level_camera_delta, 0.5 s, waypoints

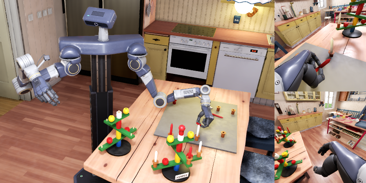R -370 701 1224, 56 82 15, 25 0 -97, 46, tips 15 16 125, 23 77 126, 6 78 126, -10 40 66, -21 39 59. L 441 1013 1491, -41 89 -22, -51 -2 86, 2, tips 17 -34 106, 18 -58 108, 7 -44 67, -10 -42 60, -22 -41 54. Base. Camera 1063, 2 46 89, 100 -4 0

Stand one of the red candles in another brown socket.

R500500500500500500501t500500500m500500500r500501499l500501499 L526493505486464518499t500499500i500503498m500500500r500500501l501501501 B500500500
